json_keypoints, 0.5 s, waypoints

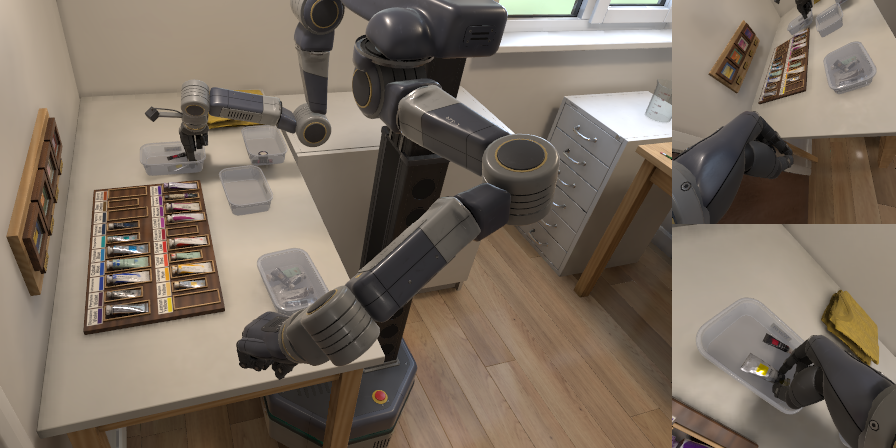R 385 -303 19, 0 15 -99, 5 -99 -15, 6, tips 15 32 124, 15 61 125, 7 44 67, -10 40 59, -21 39 53. L 335 500 153, 0 0 -100, -50 87 0, 0, tips 14 -39 124, 18 -50 125, 7 -43 73, -10 -41 64, -21 -40 59. Base. Camera 451 947 804, -30 -72 -63, -95 31 9
{"right": {"points": [385.4, -321.2, 137.2, 384.3, -289.9, 20.6, 385.7, -315.7, 16.6], "thumb": [15.2, 31.6, 124.1], "index": [15.4, 61.5, 125.0], "middle": [6.7, 44.0, 66.8], "ring": [-9.5, 39.8, 58.9], "little": [-21.0, 39.2, 53.2]}, "left": {"points": [334.5, 500.1, 272.8, 329.6, 508.6, 152.8, 339.5, 491.3, 152.8], "thumb": [14.0, -38.8, 124.5], "index": [17.9, -50.1, 125.2], "middle": [6.5, -43.3, 72.8], "ring": [-9.8, -40.6, 64.2], "little": [-21.2, -39.6, 58.5]}, "base": [0.0, 0.0, 0.000]}

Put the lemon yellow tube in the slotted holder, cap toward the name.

{"right": {"points": [386.1, -317.9, 189.7, 384.5, -289.9, 72.6, 385.7, -309.6, 69.6], "thumb": [16.1, 40.7, 121.8], "index": [16.5, 53.6, 122.8], "middle": [6.7, 44.5, 63.5], "ring": [-10.5, 41.5, 56.6], "little": [-21.0, 40.2, 51.6]}, "left": {"points": [334.7, 500.0, 272.5, 329.6, 509.1, 152.5, 339.8, 491.4, 152.5], "thumb": [15.2, -41.7, 123.9], "index": [18.2, -52.3, 125.3], "middle": [6.5, -43.2, 72.7], "ring": [-9.8, -40.6, 63.9], "little": [-21.3, -39.7, 58.3]}, "base": [-0.1, 0.0, 0.000]}
